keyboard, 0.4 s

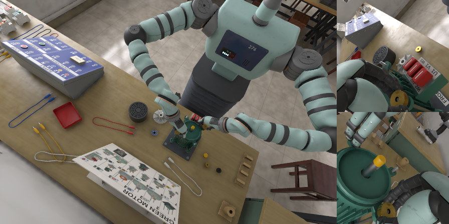R 146 685 242, -1 100 1, 70 1 -71, 17, tips 14 25 104, 20 55 105, 5 54 105. L 280 685 274, 2 100 -2, 87 -2 -50, 17, tips 12 -25 104, 21 -54 105, 6 -55 105. Base. Camera 1659, 13 89 44, 99 -15 0

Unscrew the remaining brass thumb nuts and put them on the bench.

R> s1 q46 x15 L> w1 q45 x15
